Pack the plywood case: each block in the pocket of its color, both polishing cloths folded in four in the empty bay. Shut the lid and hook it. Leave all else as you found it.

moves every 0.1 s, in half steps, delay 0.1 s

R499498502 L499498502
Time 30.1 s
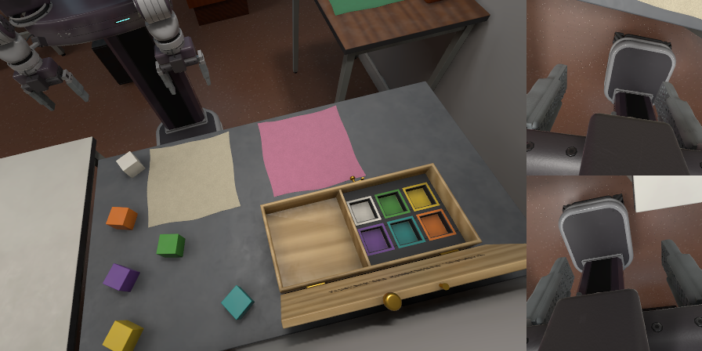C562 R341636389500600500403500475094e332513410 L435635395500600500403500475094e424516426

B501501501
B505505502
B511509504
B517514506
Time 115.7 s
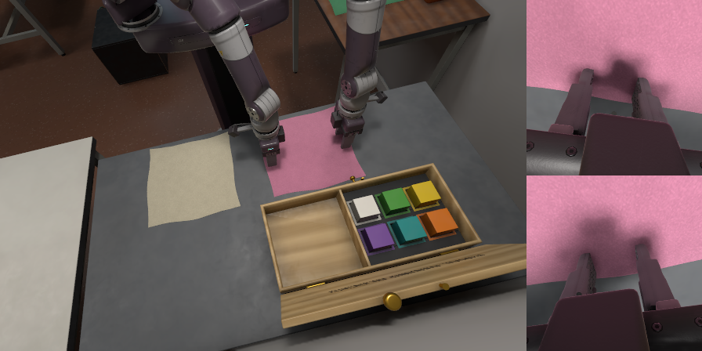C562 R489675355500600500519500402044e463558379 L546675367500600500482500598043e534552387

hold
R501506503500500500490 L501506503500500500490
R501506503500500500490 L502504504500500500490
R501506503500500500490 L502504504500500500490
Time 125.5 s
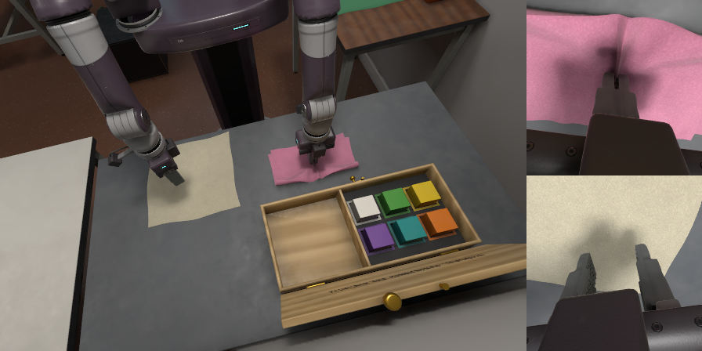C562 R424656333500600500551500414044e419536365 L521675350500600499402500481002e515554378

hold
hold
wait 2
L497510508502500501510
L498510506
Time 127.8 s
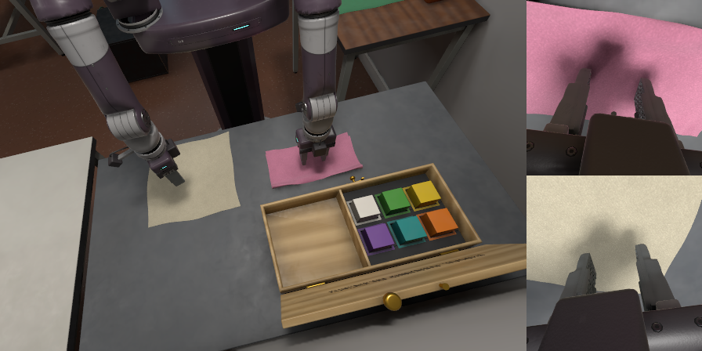C562 R424656333500600500551500414044e419536365 L521672350500600500402500481048e514551379

hold
hold
hold
hold
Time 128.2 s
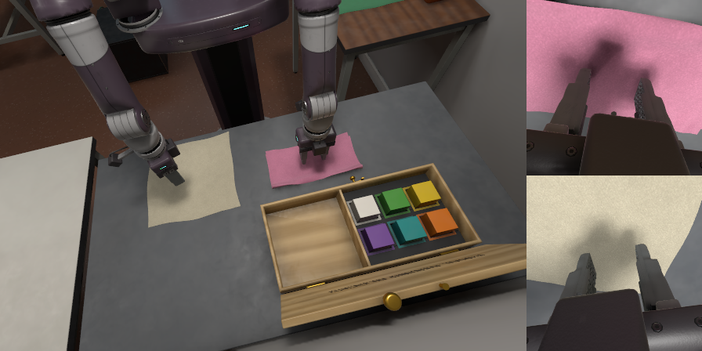C562 R424656333500600500551500414044e419536365 L521672350500600500402500481048e514551379

hold
L499500502
L497508498
L493516495500498500500
L495520497
L498518499
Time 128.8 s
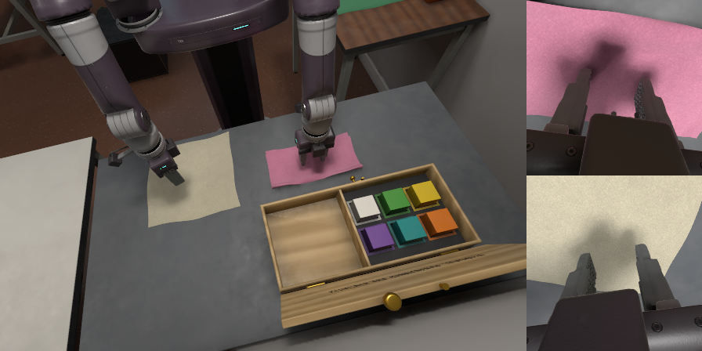C562 R424656333500600500551500414044e419536365 L520675349500600500402500480048e514554378

L501516503
L499516504
L499512504
hold
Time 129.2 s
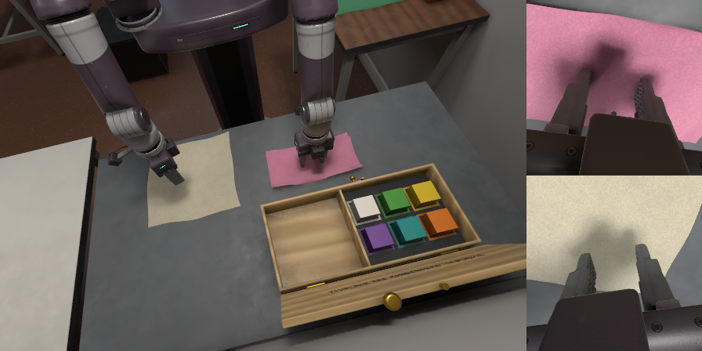C562 R424656333500600500551500414044e419536364 L520675349500600500402500480048e514554378

hold
L501510506
hold
hold
L501510506501500498490
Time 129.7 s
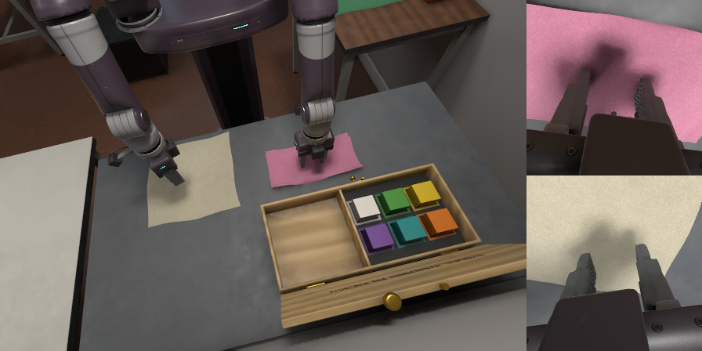C562 R424656333500600500551500414044e419536364 L520675349500600500402500480048e514554378

L500510507501500498490
L499510509500500500490
L500510510500500500490
L500510510501500498490
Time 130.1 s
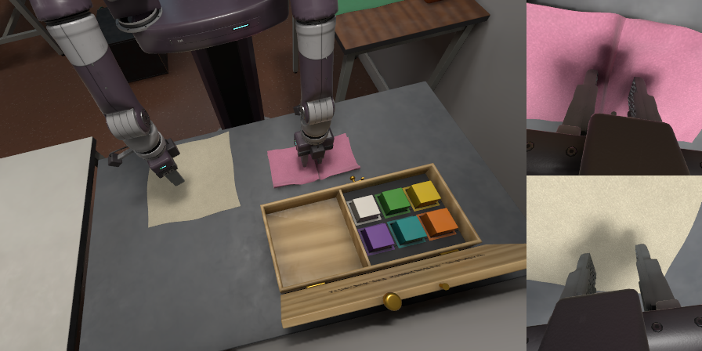C562 R424656333500600500551500414044e419536365 L520675349500600499402500480029e514554378

L499510512503500499490
L499510512502500501490
L500510510500500500491
L500510510501500498492
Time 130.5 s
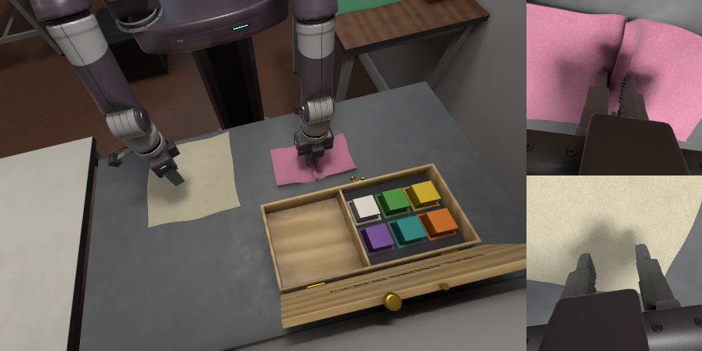C562 R424656333500600500551500414044e419536365 L520675350500600499402500480012e514554378

L499512509503500499494
L499512509502500501495
L500510510502500501495
hold
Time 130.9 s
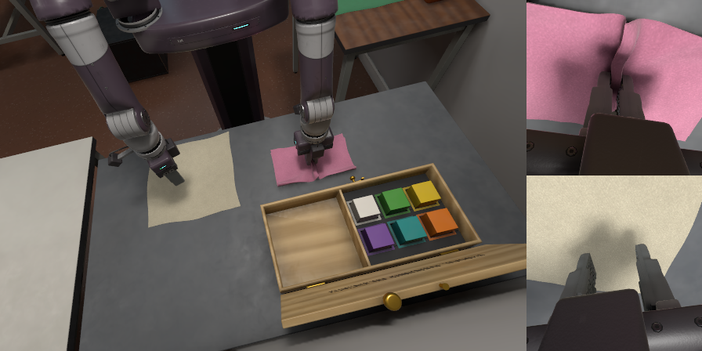C562 R424656333500600500551500414044e419536365 L520675350500600500402500480010e514554378

hold
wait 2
L499498504500500500500
L500496507
L501484506
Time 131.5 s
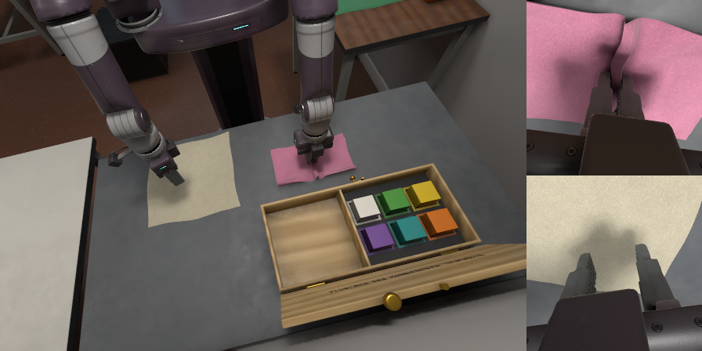C562 R424656333500600500551500414044e419536365 L520674351500600500402500480010e514553378

L499464504501500498500
L498440503
L499424502
L500416500
